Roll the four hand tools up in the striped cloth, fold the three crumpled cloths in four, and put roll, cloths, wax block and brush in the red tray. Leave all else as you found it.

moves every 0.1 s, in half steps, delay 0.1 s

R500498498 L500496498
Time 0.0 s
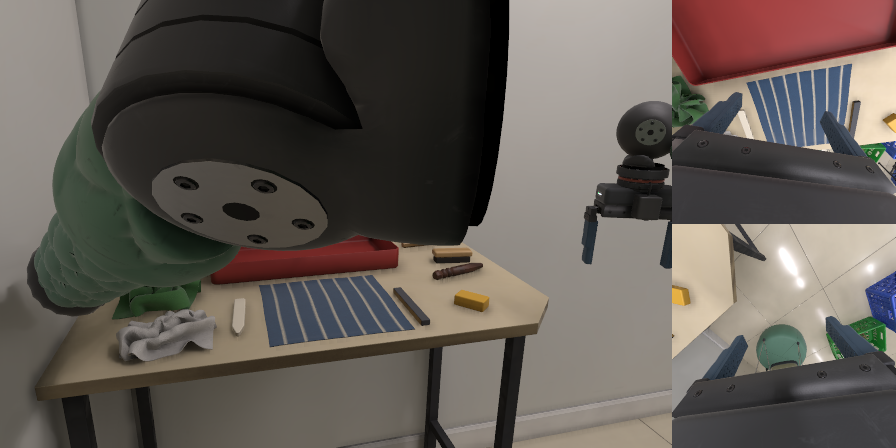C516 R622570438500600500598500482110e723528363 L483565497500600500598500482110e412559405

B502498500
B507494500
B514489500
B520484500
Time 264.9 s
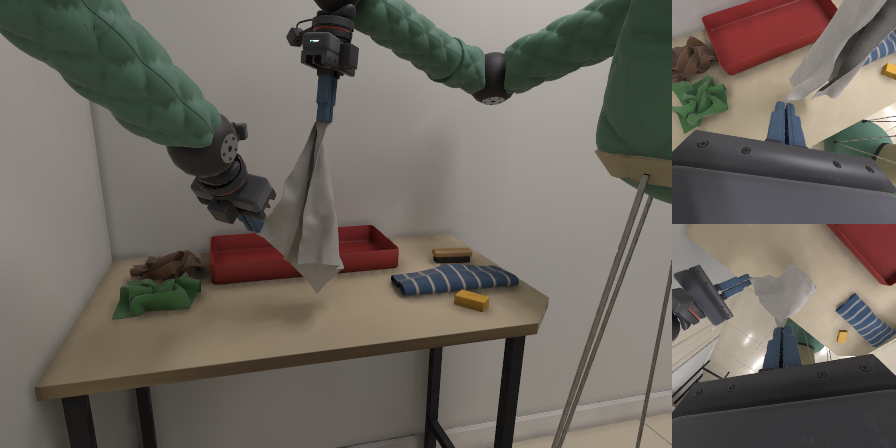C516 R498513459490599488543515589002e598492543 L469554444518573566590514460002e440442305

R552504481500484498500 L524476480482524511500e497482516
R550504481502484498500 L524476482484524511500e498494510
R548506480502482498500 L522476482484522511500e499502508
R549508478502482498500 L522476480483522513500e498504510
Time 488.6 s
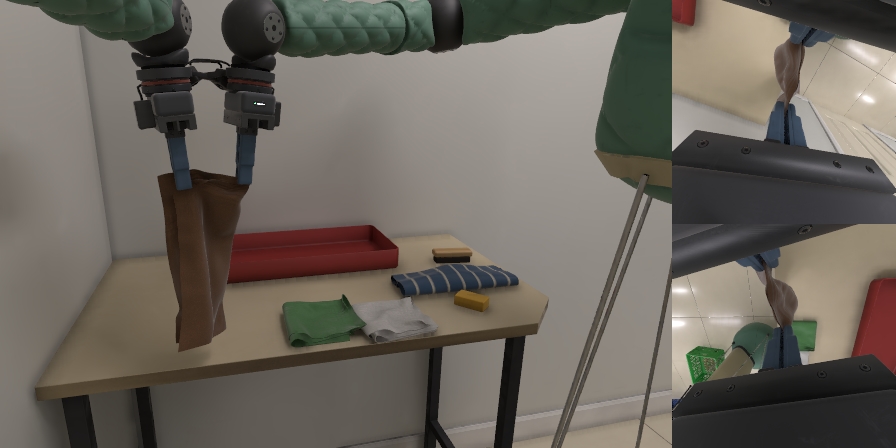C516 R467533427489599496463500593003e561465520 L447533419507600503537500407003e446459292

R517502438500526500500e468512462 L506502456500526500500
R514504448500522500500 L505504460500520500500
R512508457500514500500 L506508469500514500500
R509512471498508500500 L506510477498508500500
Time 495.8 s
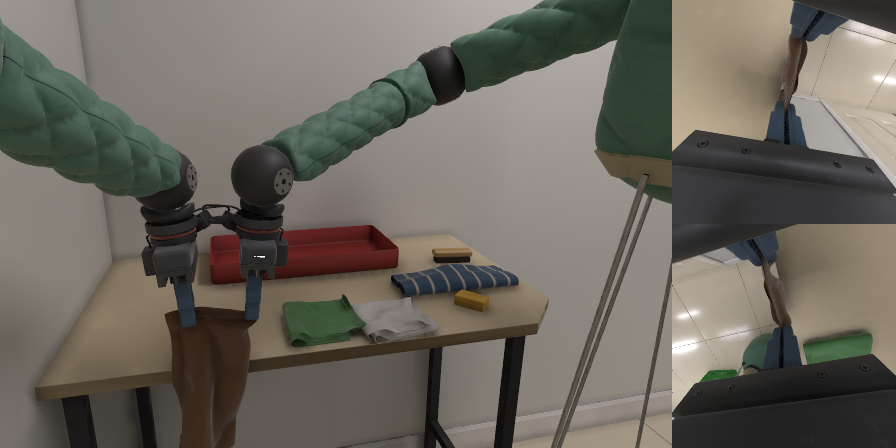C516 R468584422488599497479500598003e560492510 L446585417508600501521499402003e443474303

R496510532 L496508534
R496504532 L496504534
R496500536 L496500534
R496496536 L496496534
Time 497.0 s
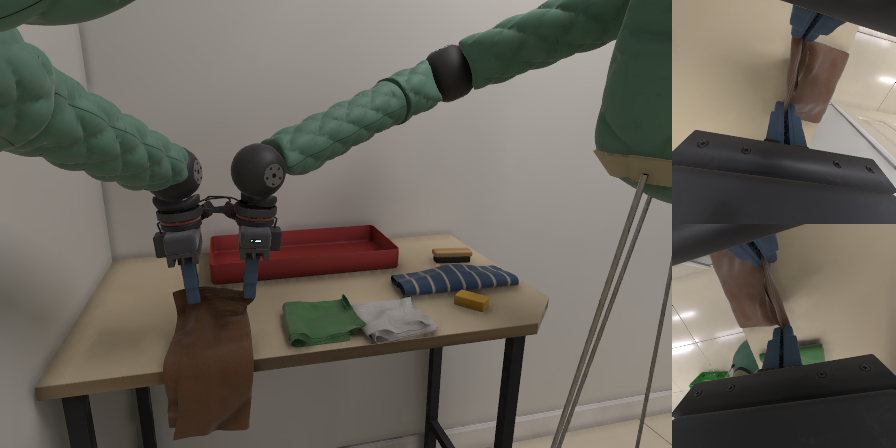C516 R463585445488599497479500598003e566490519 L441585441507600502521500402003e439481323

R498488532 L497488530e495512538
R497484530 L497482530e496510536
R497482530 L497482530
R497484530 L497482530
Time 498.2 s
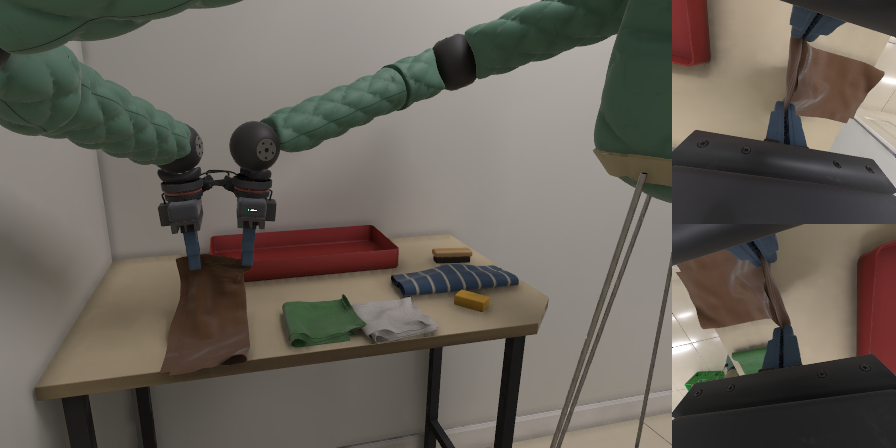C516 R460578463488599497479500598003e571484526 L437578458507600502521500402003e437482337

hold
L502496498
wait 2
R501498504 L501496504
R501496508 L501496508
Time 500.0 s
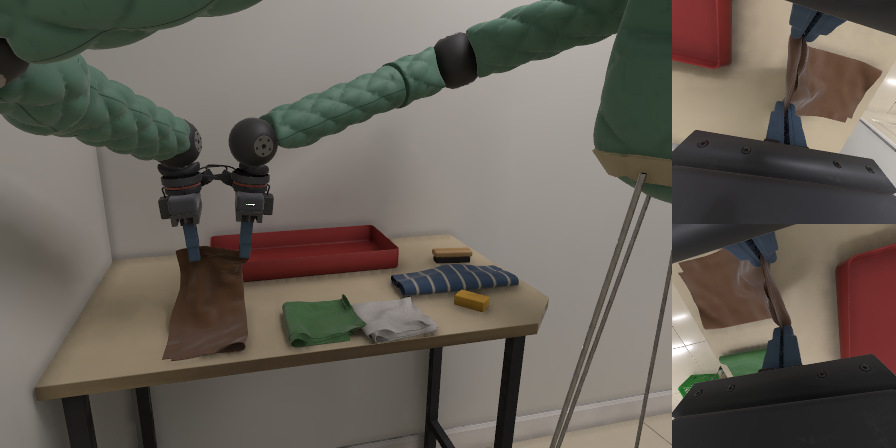C516 R457577469487599502480496598003e571483526 L435577464506600506521504402003e437483340

R505498474508500501500e476498477 L503498470508500501500
R505498472508500501500 L505498472508500503500
R505500470508500501500 L505500472508500503500
R509504471510502502500 L507504471510500502500
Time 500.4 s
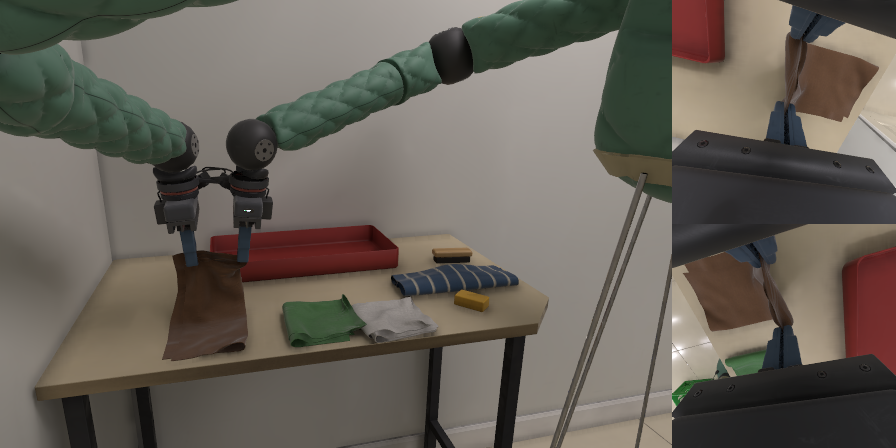C516 R458577463486599507480490597003e567481523 L436577458504599512521510403003e437482331

R510508469512502502500 L508508469512500502500
R508512467514500502500 L508510467512500502500e506498467
R508514465514500502500 L506512465514500502500e506496465
R508512467514502502500 L508514467514500502500
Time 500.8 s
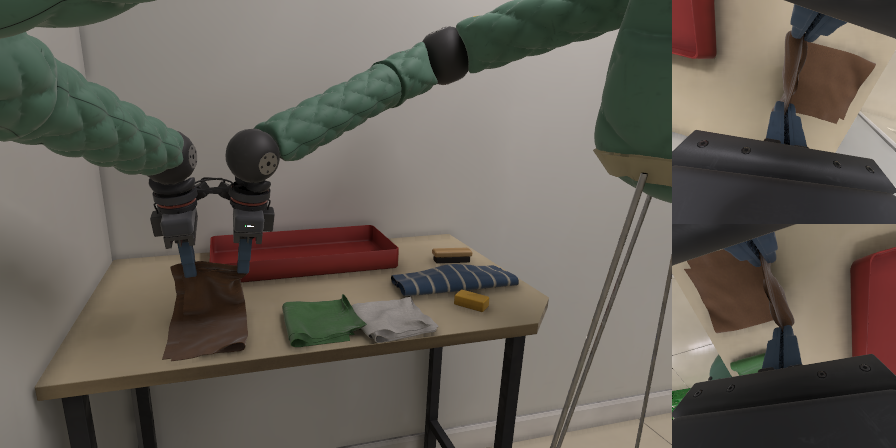C516 R459580456484597517481480596003e563481518 L437580451503598521521520404003e439481321

R508514465514502502500 L508514467514500502500
R508514467514500502500 L508512467514500502500
R508514467512500502500e471508460 L508514467514500502500
R510516467512500502500e473510461 L508516467513498504500
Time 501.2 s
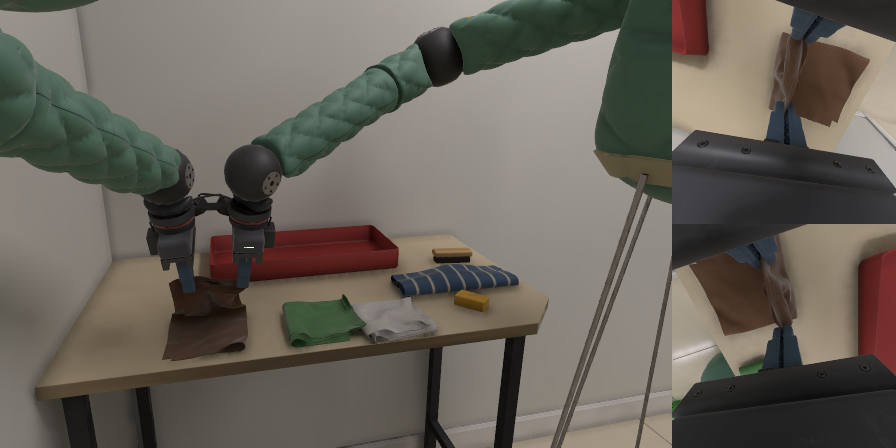C516 R460584448482595527482470594003e557482512 L438584444501595531521530407003e442479311

R510518467511500504500e473516459 L510518467511500504500
R510522469512502502500 L508520467510500502500
R510520469512502502500 L510522469512500502500
R510522469512500502500 L510522469512500502500
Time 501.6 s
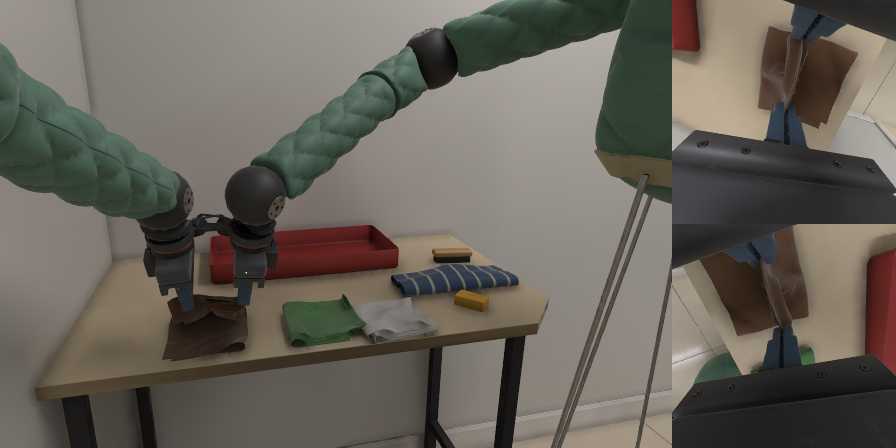C516 R462589441481592535483462591003e553484504 L439589437499592539520538410003e444479303

R510522467512500502500 L510522467512500502500
R510520469512502502500e489540459 L510520469510500502500
R508516477509500504500e497546469 L509516475508498503500
R507512483506500503500e500540476 L507512483506498503500
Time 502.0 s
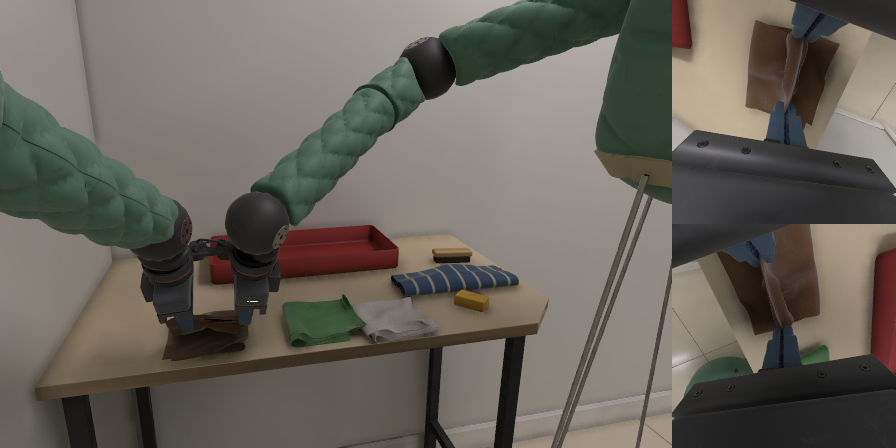C516 R463594435479588542484454588003e551491498 L441594430497589546520545413003e447478297

Re497524481 L505502493504500501500
hold
L502498498
hold
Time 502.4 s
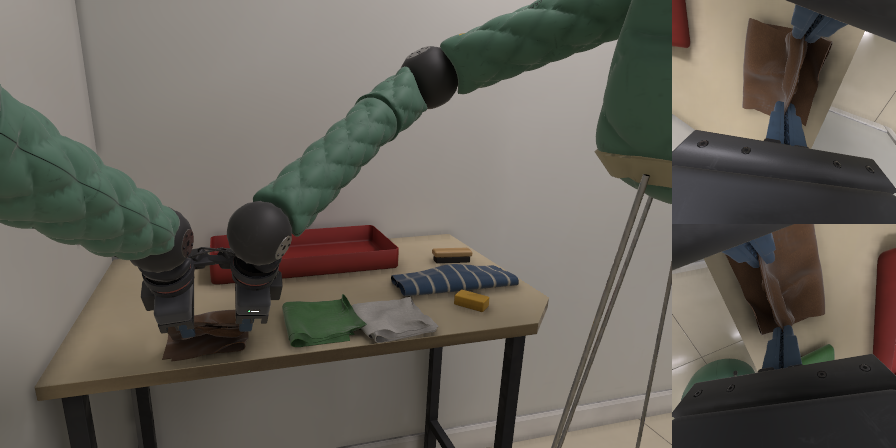C516 R463595434478588543485453587003e551493497 L441595429497588547520547414003e447478296

hold
hold
R505502497502500500500e499520486 L504500499
R505506497504500501500e503534482 L503506496502500500500
R502508498504500501500e506538481 L503510496504500501500
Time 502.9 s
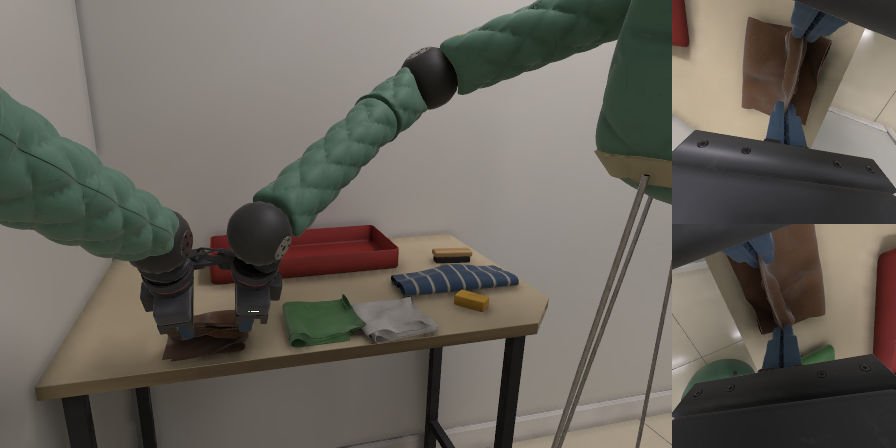C516 R463596433478587544484453587003e552496496 L441596429497588547520547414003e447479296

R502508498504500501500e504534480 L503508496504500503500
R503510496 L505508497504500503500
R503508496504502501500 L505506497
L502502498502500500500
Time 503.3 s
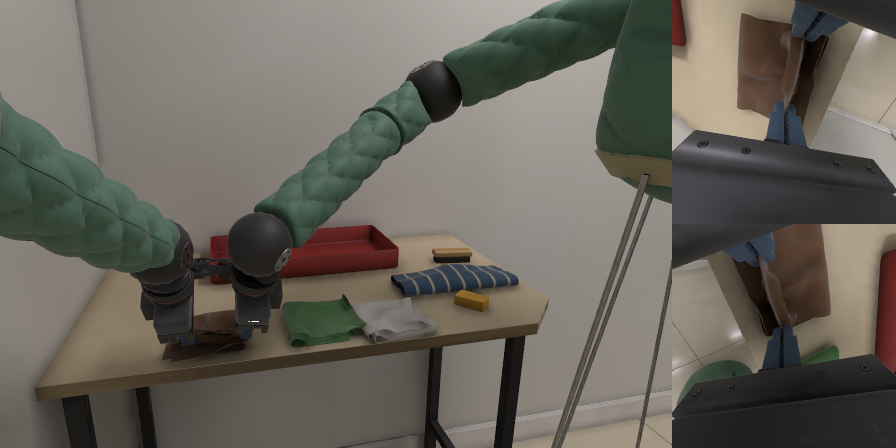C516 R463598433478586546485451586003e552500494 L441598428496587550519549415003e448479296

hold
hold
R504498501
R504498501500500500510 L504496499500500500510
R504496499500500500506 L504496499500500500505
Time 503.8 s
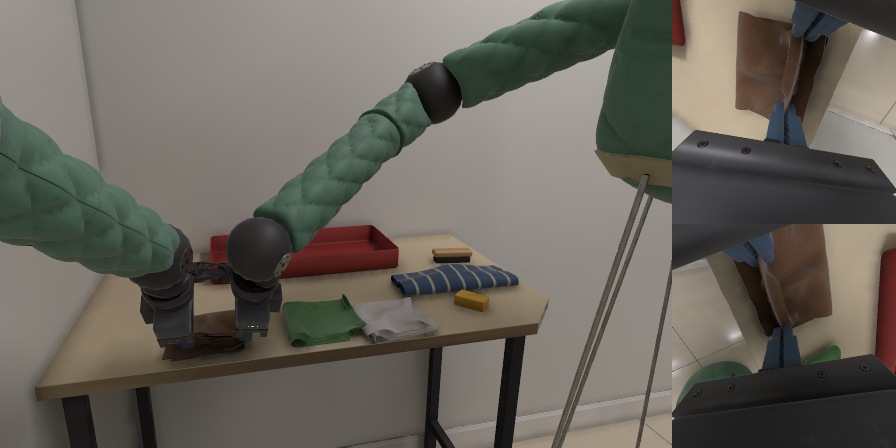C516 R463599433478586547485450585003e552500494 L441599428496586550519550416003e448480296

hold
R502496498 L504496499
hold
hold
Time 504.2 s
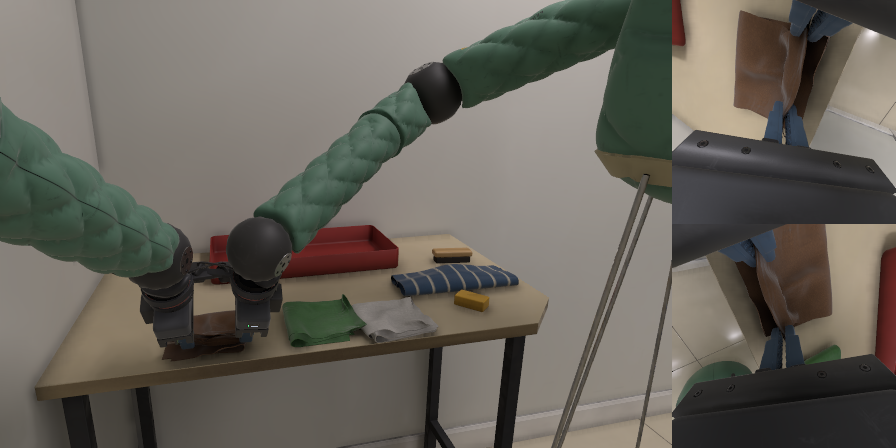C516 R463599433479586547485450585007e552500494 L441599428496586550520550416006e448479296

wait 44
R502496498500500500506 L504496499500500500506
hold
hold
hold
R504496499500500502506 L502496498500500500507
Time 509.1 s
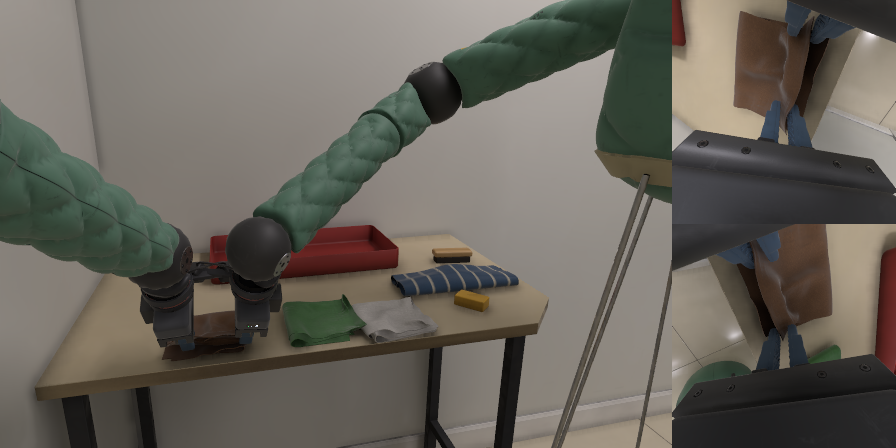C516 R463598433479586547485450585013e552500494 L441598428496586550520550416012e448479296

hold
R502494498 L505494497
R503488492 L507488493
R506482487 L506482487
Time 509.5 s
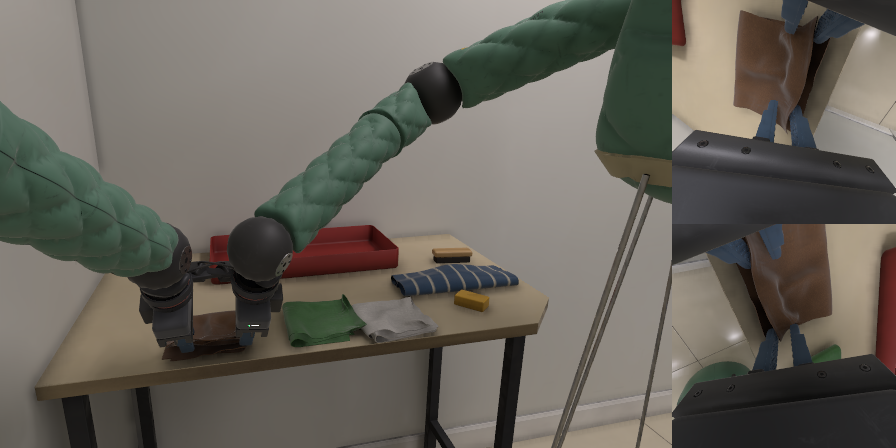C516 R463598432478586547486450585019e552500494 L441598427496586550520550416019e448478295

R507478485 L507478485
R507478485 L507478485
R505478485 L507478485
R505478485498500500503 L507478485
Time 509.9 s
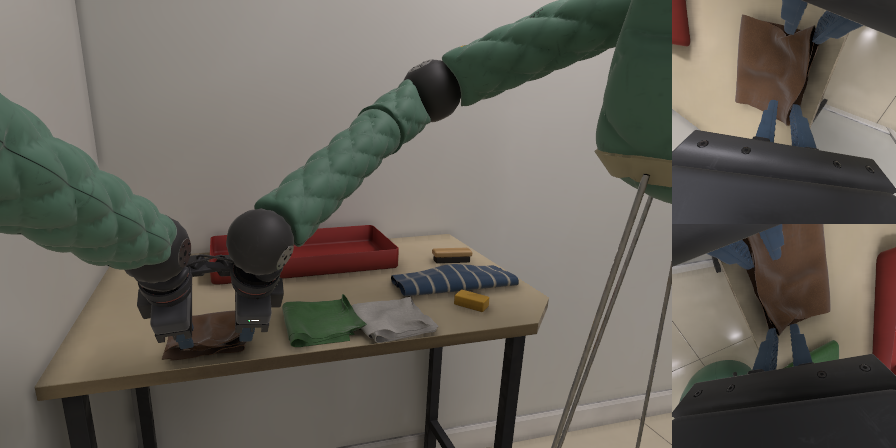C516 R464595429478586547486450585019e552499494 L442594424496586550520550416019e449476292

R504468487494498499503 L506470487494500499500
R506460489490498498500 L506460487488500498503
R506456489488500498500e499486508 L506454487486500498500
R506456487488500498500 L506456487486500498500
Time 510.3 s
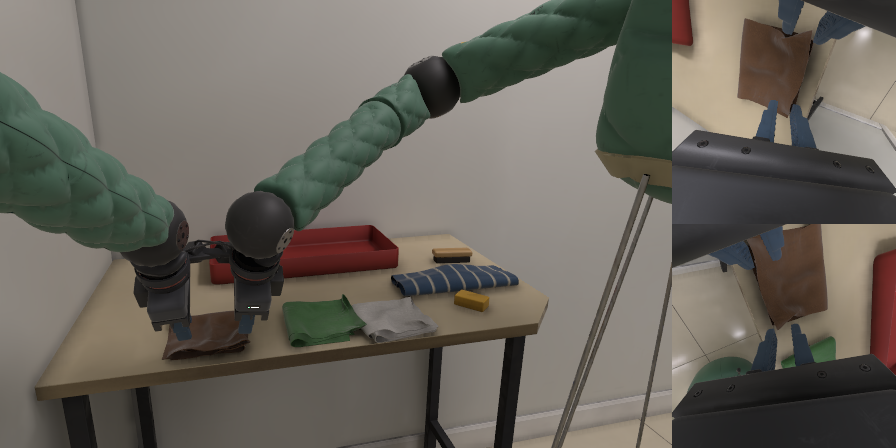C516 R465589426478588543484454587022e552497496 L442588421497588547520546414022e449472289

R503472492492500497500 L505472493
R503490496
hold
L502496500
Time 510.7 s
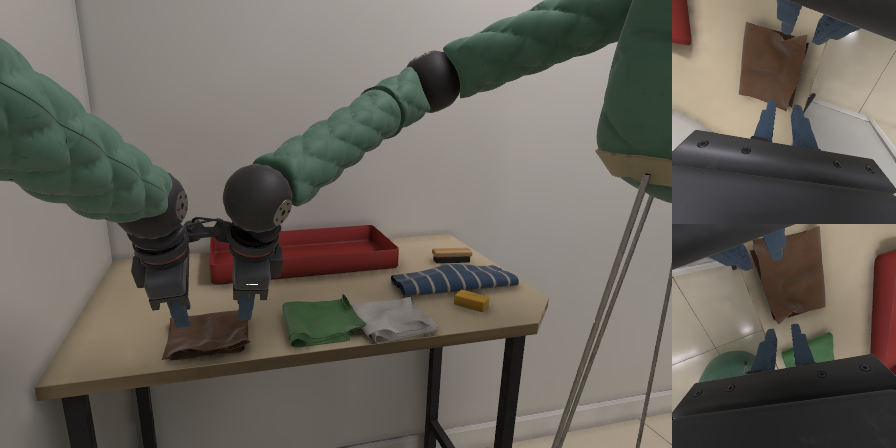C516 R465583424480591538484459590022e552495498 L443583419498591541521541411022e450469288

L504496501
hold
hold
R513492504498500500503 L504494501498500500500
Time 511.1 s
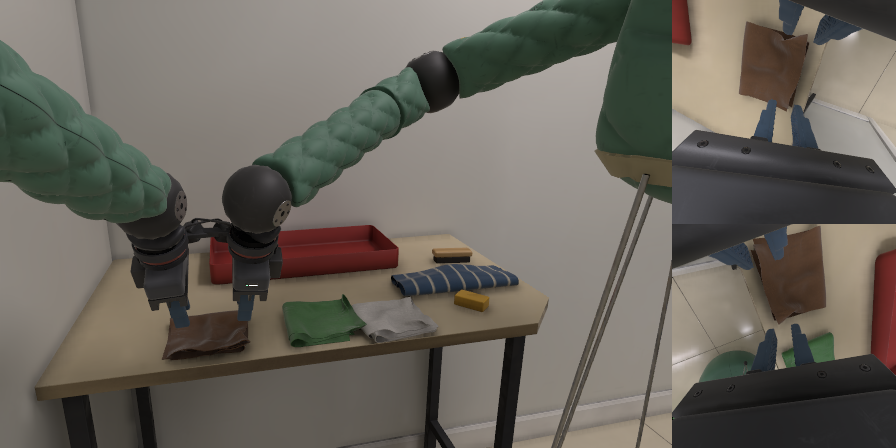C516 R465583424480591538484459590022e552495498 L443583420498591541521541411022e450469288

R525486511494500497504 L502494502496500499500
R537480519492500497500 L501492504496502499500
R545476522493500495500 L501490506494502499503
R549476523491500494500e524494537 L503488507492500499500
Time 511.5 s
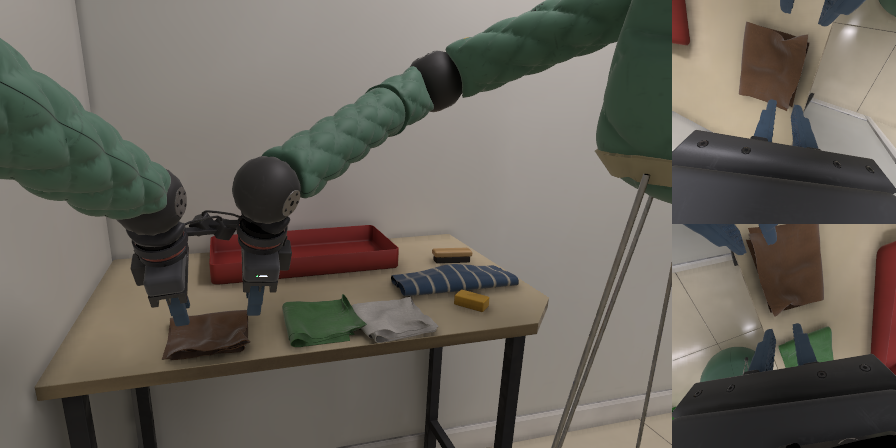C516 R471580428482592534483463591026e557495506 L442582420499592539520538410022e449470289

R550476525491500494504 L503488505492500497500
R550474525491500492500 L503488505494500497500
R551474523491500492505 L501490504494500497500
R552478526491502494500 L503492509494500497500
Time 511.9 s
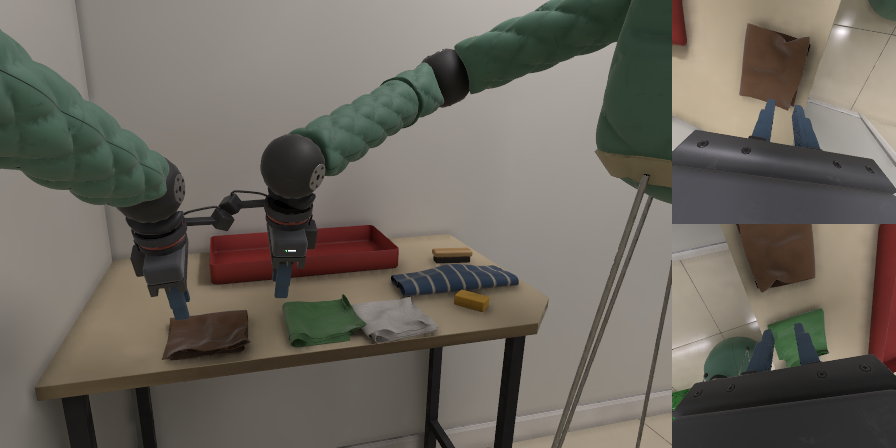C516 R481575433487595527481470594035e565493516 L442580422501594534521533408025e448470291

R555484532493502495504e537496541 L503492515495502495504
R556488537493500495500e539494542 L507496519495502493500
R558488541493500495504e547496545 L506500523496502491500
R558490541492500497500e549496543 L508502524496502489500
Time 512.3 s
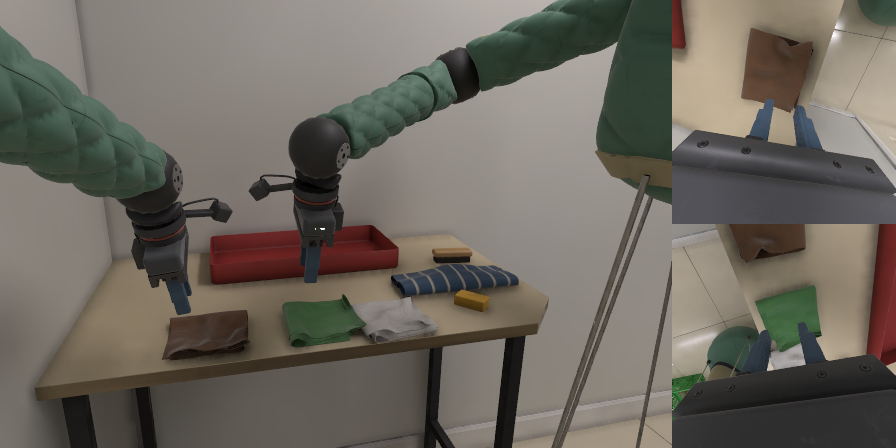C516 R493572440491597522480477595043e576491527 L443580425506595531521529407029e446473296

R560492541494500497505e551498542 L508500524496502489500
R560492539494500497500e554500540 L508498524496502489500
R560490539492500497504e556496541 L508498524496502489504
R560490541492500497500 L506500525496502489500
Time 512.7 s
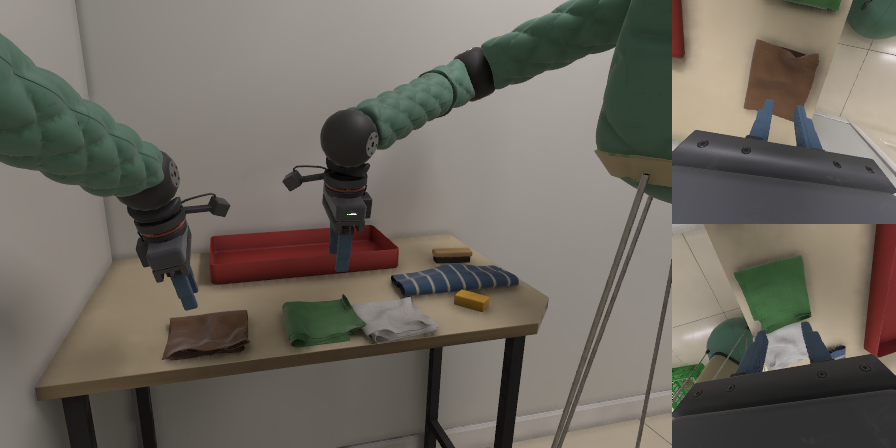C516 R505571450493598517480482596052e589490538 L444580431515595527522524405029e444475302

R560492541495500495504 L508500526496502491500
R560492541495500495500 L508500524496502491500e489516539
R558490539492500497504 L508500524496502489500e489514541
R560490539492500497500 L506498523496500489500
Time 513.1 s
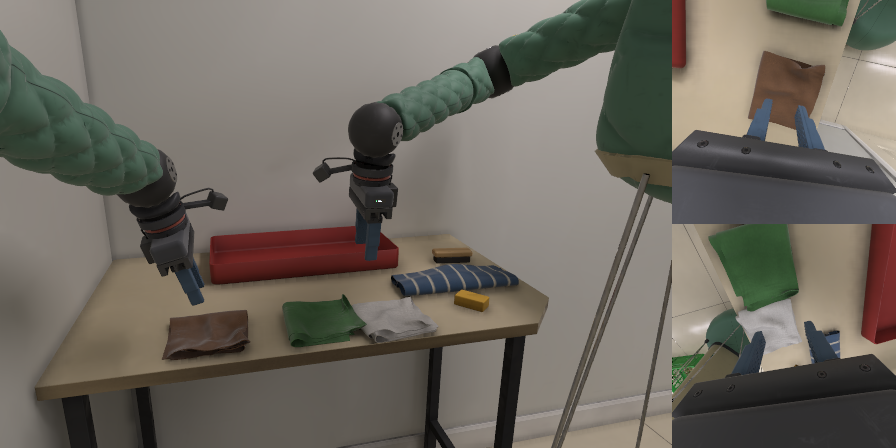C516 R518569459496599512479488597060e603488547 L445581436523594524523519404033e442478308

R560492541494500497504 L508498524496502489504
R560498539494500497500 L508500524498502489500
R558502537494500497503e561490525 L508500524498502489505
R556506537496500497500 L508500524496502491500
